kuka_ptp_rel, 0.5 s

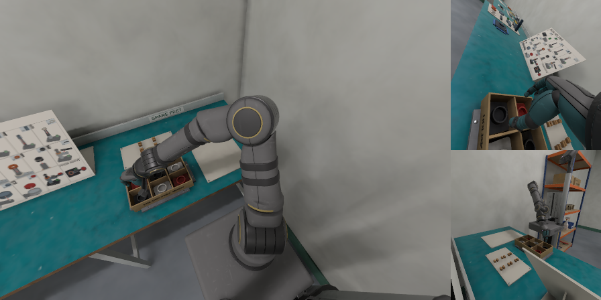R joints 28 33 67 122 108 -10 -137, 409 285 902, 2 11 -99, 63 77 10, 34, tips 13 8 105, 13 71 106, 6 36 62. Torso joints 519. Base. Camera 6 124 1484, 54 -28 -79, -46 -89 0

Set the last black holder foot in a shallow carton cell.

PTP_REL {A1 7.07, A2 -14.39, A3 -8.15, A4 5.62, A5 8.26, A6 26.99, A7 -8.94}
GRIP(47.9)
SET_thumb({thumb_x 0.0, thumb_y -3.7, thumb_z 0.0})
SET_index({index_x 0.0, index_y 3.9, index_z 0.0})
